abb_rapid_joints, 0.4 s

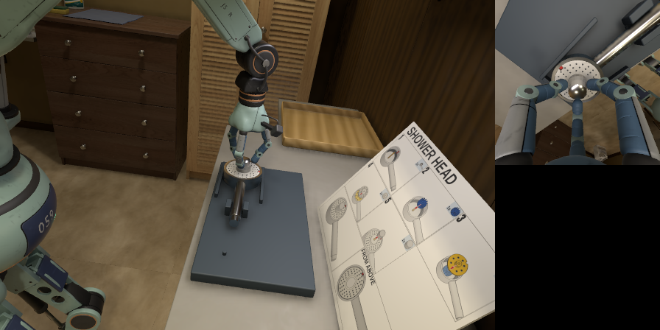R joints -16 33 97 -3 42 -170, 494 142 91, 1 1 -100, -99 -12 -1, 35, tips 0 -26 146, 22 12 147, -22 13 146. Torso joints 281. Base. Camera 379 -595 521, 14 84 -52, 99 -10 12
MoveAbsJ [-15.5,32.8,96.8,-2.7,42.4,-169.6], vmax, fine, tool0;
g_MoveTo 34.8;
Set_thumb [0.0,-25.6,146.4];
Set_index [22.0,12.3,146.7];
Set_middle [-21.8,12.8,146.2];
Set_torso [281.0];
Set_base [0.0,0.0,0.0];

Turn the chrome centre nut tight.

MoveAbsJ [-15.5,32.9,96.8,-2.7,42.3,-168.1], vmax, fine, tool0;
g_MoveTo 25.8;
Set_thumb [0.0,-21.6,146.4];
Set_index [17.0,10.3,146.7];
Set_middle [-18.8,10.8,146.2];
